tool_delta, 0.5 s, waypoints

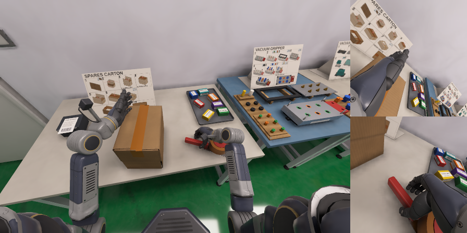R 133 614 377, -27 96 -6, -23 0 97, 51, tips 15 14 125, 21 80 126, 4 79 125, -12 79 122, -28 82 109. L -143 342 395, 86 10 51, 52 -18 -84, 30, tips 56 -104 74, 27 -143 97, 4 -153 102, -18 -145 98, -40 -123 85. Base. Head -3 47. Camera 1408, 0 73 68, 100 0 0

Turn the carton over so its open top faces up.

R556505337485540521499t500500500i500500500m500500500r500500500l500500500 L500500500500500500501i500501500m500500500l500500501 B500500500
